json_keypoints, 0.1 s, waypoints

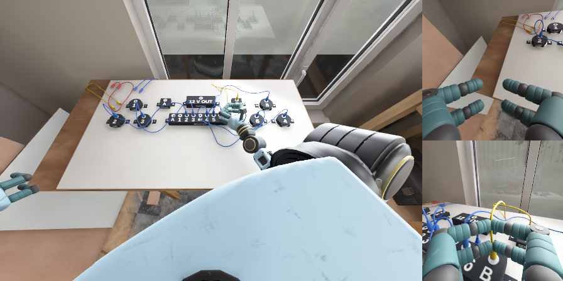R 447 -312 96, 99 -9 -4, -9 -100 0, 0, tips 19 -7 109, 19 3 109, -19 6 109, -19 -7 108. L 458 396 183, 78 0 -62, -18 -96 -23, 26, tips 19 21 109, 19 -21 109, -19 -21 109, -19 21 109. Base. Head -30 61. Camera 104 -30 576, 41 -24 -88, -51 -86 0
{"right": {"points": [327.8, -301.1, 101.4, 448.1, -302.3, 96.5, 446.2, -322.2, 96.5], "thumb": [18.6, -7.2, 108.5], "index": [18.6, 2.9, 108.9], "middle": [-18.6, 5.7, 108.9], "ring": [-18.6, -7.2, 107.8]}, "left": {"points": [363.4, 396.2, 257.2, 453.3, 374.3, 177.4, 461.8, 418.1, 188.1], "thumb": [18.5, 21.0, 109.1], "index": [18.6, -21.0, 109.1], "middle": [-18.6, -20.6, 108.8], "ring": [-18.6, 20.8, 109.0]}, "base": [0.0, 0.0, 0.000], "head": [-0.530, 1.073]}

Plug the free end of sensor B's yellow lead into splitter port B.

{"right": {"points": [328.0, -301.5, 93.1, 448.2, -302.1, 86.5, 446.4, -322.6, 86.5], "thumb": [18.6, 5.6, 97.5], "index": [18.6, -15.9, 89.9], "middle": [-18.6, -11.6, 91.1], "ring": [-18.6, 9.3, 91.8]}, "left": {"points": [364.8, 395.2, 257.3, 454.5, 373.7, 177.3, 462.9, 417.0, 188.0], "thumb": [18.5, 20.7, 109.0], "index": [18.6, -20.6, 109.0], "middle": [-18.6, -20.6, 108.7], "ring": [-18.6, 21.5, 108.9]}, "base": [0.1, 0.1, 0.000], "head": [-0.514, 1.070]}
